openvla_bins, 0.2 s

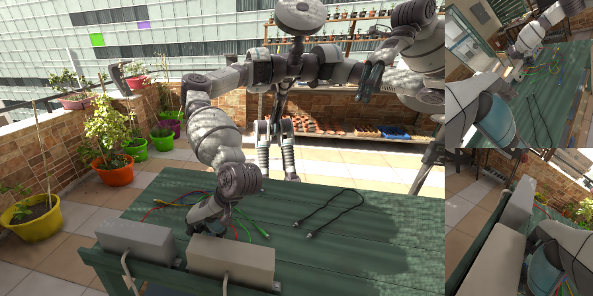R -41 280 598, 14 90 40, -91 -3 41, 0, tips 22 46 132, 28 70 135, 9 55 79. L 497 -187 682, 5 88 47, 76 -34 55, 119, tips 22 14 152, 30 -130 154, 6 -130 154. Base. Camera 568, -4 -88 -47

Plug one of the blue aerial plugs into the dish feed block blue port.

128 128 128 128 128 128 0 124 115 136 126 141 137 128 128 128 128 128 128 128 128 128 255 128 128 128 128 128 128 128 128 128 128 128 128
